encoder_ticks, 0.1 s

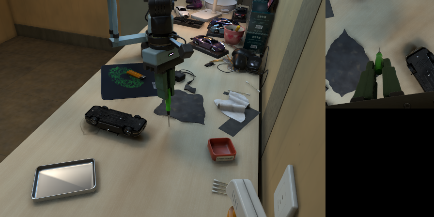R joints 29 25 118 6 84 134, 405 -195 109, 14 4 -99, 30 -95 0, 15. Camera 901 -485 484, -70 40 -60, 47 88 4
2373,2330,3388,2117,3002,3569,15

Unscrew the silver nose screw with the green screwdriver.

2373,2315,3346,2113,3004,3575,7
